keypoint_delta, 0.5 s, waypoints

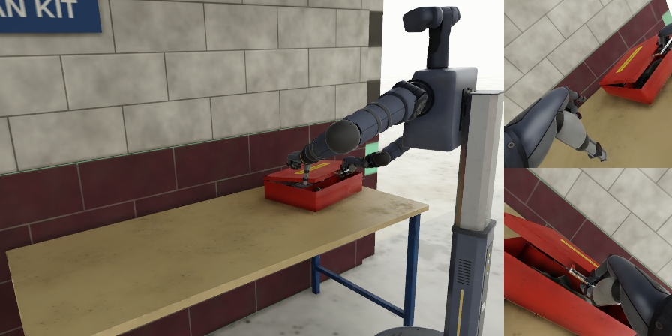R 419 557 1915, -40 83 38, -60 -55 58, 0, tips 14 45 123, 21 50 125, 4 45 123, -12 44 120, -27 50 109. L 170 443 1563, -13 90 42, 27 44 -86, 72, tips 15 12 123, 15 -105 124, 7 -44 74, -10 -40 67, -21 -39 60. Base. Camera 697, -1 25 97, 100 4 0

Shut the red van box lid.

R502526498500501500500501500t505525487i498482492m501496498r500500500l500499500 L500500500499498504501502496t500499500i500500500m500500500r500500500l500500500 B500500500
